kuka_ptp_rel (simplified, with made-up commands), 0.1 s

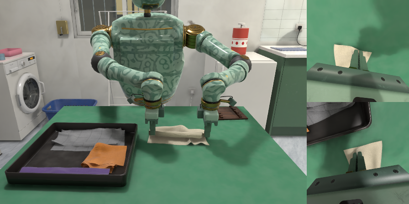R joints 84 -8 -87 49 116 -107 2, 521 55 34, -15 -1 -99, -99 1 15, 2. L joints 73 41 -71 83 114 -116 -13, 523 269 33, -14 0 -99, 99 -1 -14, 2. Torso joints 282. Base. Camera 1360 115 479, -93 -6 -36, -7 100 -1

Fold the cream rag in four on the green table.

R: PTP_REL {A1 -0.14, A2 0.10, A3 -0.15, A4 0.35, A5 -0.71, A6 0.54, A7 0.03}
R: GRIP(0.0)
L: PTP_REL {A1 -0.42, A2 0.05, A3 0.21, A4 0.32, A5 -0.88, A6 0.70, A7 -0.22}
L: GRIP(0.0)
